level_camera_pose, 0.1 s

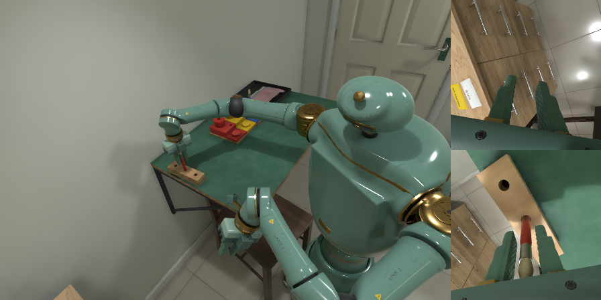R -272 734 821, 0 100 0, 79 0 61, 24. L -77 713 383, -49 86 -13, 83 50 22, 25. Base. Camera 1782, -8 65 76, 99 12 0
R432683455500600500579500561024 L481678346451586487583550522025 B500500500

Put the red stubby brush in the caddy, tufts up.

R432684455
